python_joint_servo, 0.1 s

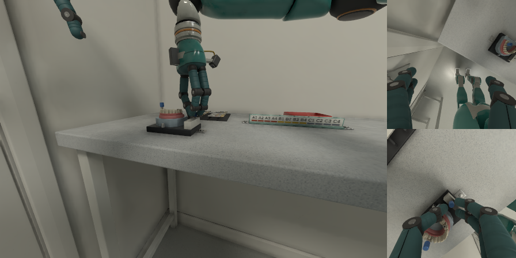R joints 119 44 -72 91 99 -99 -130, 505 -41 51, -4 -6 -100, -91 -40 6, 12, tips 0 -15 145, 12 14 147, -12 14 146. L joints 162 -17 111 107 62 99 -146, 452 231 192, 0 0 -100, 0 -100 0, 126, tips 0 75 145, 12 -74 147, -12 -74 147. Torso joints 371. Base. Camera 186 -10 83, 96 -10 -24, -11 -99 0
right.servo_j([2.083, 0.771, -1.254, 1.586, 1.726, -1.720, -2.271])
right.gripper.move(0.012)
right.move_thumb(0.000, -0.015, 0.145)
right.move_index(0.012, 0.014, 0.147)
right.move_middle(-0.012, 0.014, 0.146)
left.servo_j([2.824, -0.292, 1.940, 1.861, 1.077, 1.734, -2.554])
left.gripper.move(0.126)
left.move_thumb(0.000, 0.075, 0.145)
left.move_index(0.012, -0.074, 0.147)
left.move_middle(-0.012, -0.074, 0.147)
torso.move(0.371)
base.move(0.000, 0.000, 0.000)

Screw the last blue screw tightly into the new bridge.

right.servo_j([2.079, 0.770, -1.255, 1.588, 1.723, -1.717, -2.270])
right.gripper.move(0.004)
right.move_thumb(0.000, -0.012, 0.145)
right.move_index(0.012, 0.009, 0.146)
right.move_middle(-0.012, 0.010, 0.146)
